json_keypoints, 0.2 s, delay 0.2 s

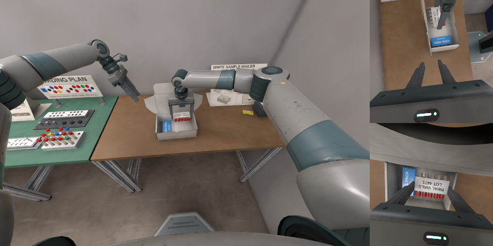R 688 -22 103, 10 0 -100, 5 -100 1, 106. L 742 231 221, 0 -38 -93, -100 -5 2, 44. Base. Head -4 47. Camera 137 -3 643, 67 -5 -74, -7 -100 0
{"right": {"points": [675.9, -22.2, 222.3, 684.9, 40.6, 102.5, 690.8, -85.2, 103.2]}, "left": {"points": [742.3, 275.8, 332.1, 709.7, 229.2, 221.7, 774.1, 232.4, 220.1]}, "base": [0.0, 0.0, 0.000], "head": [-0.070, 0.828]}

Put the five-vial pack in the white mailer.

{"right": {"points": [681.6, -22.3, 145.0, 691.4, 37.9, 25.6, 697.2, -81.5, 25.7]}, "left": {"points": [742.5, 274.3, 332.4, 709.8, 228.0, 221.8, 774.2, 231.2, 220.2]}, "base": [0.1, -0.1, 0.000]}
